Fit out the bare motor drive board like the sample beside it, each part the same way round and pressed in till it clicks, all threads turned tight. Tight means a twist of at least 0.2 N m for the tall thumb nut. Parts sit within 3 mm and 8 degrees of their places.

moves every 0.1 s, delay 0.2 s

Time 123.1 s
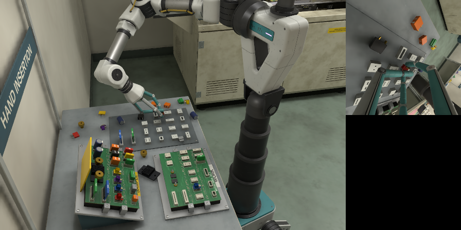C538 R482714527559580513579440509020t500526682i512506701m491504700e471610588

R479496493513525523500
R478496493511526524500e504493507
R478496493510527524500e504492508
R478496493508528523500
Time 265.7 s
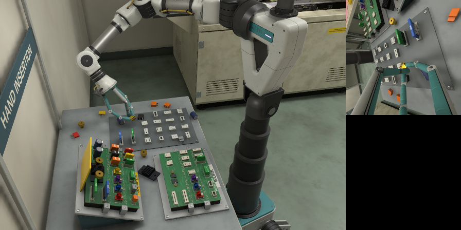C538 R453708518557579478442557558014t500515689i512506700m490506701e471612589

R501498517532510515500e495487490
R501498517532510516500e494491487
R501499517531511517500
R501500517531511518500
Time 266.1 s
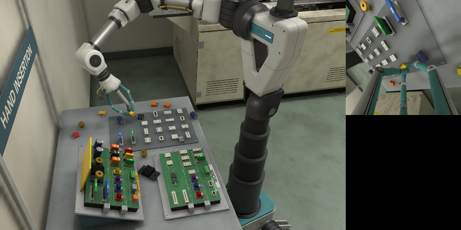C538 R452708526542591508444519581014t500515689i512506700m490506701e470605586

R501501517530511520500
R501500517529510521500e490499477
R502501517529510522500
R501501517528509522500
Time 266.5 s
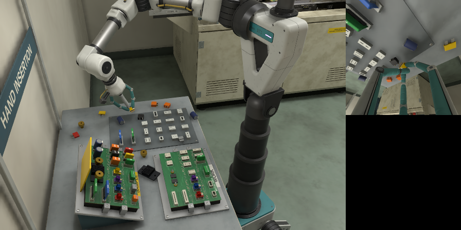C538 R451709533526590534455480587014t500515689i512506700m490506701e467601580

R501502517527509523500
R501502517526508523500
R502504517525507523500
R502510515521506521500
